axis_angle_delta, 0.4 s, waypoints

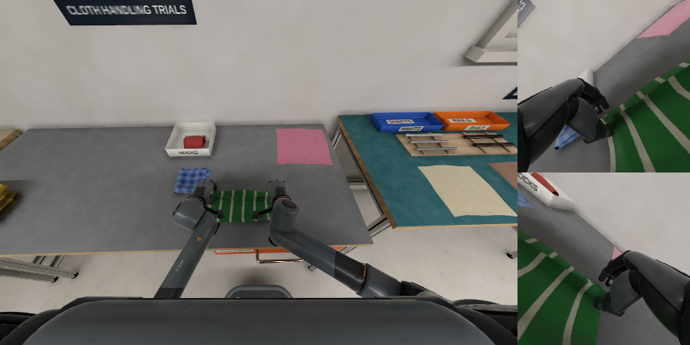R 496 -60 834, 29 0 -96, 96 1 29, 33, tips 17 22 123, 26 71 125, 6 71 124, -15 70 121. L 501 195 830, 30 1 -95, -95 -1 -30, 32, tips 17 -22 123, 26 -71 125, 6 -71 125, -15 -70 121. Base. Head 0 52. Camera 125 0 1461, 62 0 -79, 0 -100 0

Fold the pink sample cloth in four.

right position: 0.6 0.0 0.2; rotation: 0.03 1.00 0.01 1.9; gripper: 3.3; thumb: 0.0 -0.1 0.0; index: 0.0 0.0 0.0; middle: 0.0 0.0 0.0; ring: 0.0 0.1 0.0
left position: 0.6 0.0 0.2; rotation: -0.04 1.00 0.00 1.9; gripper: 3.3; thumb: 0.0 0.1 0.0; index: 0.0 -0.1 0.0; middle: 0.0 0.0 0.0; ring: 0.0 0.0 0.0
base: 0.0 0.0 0.0
head: 0.1 0.0
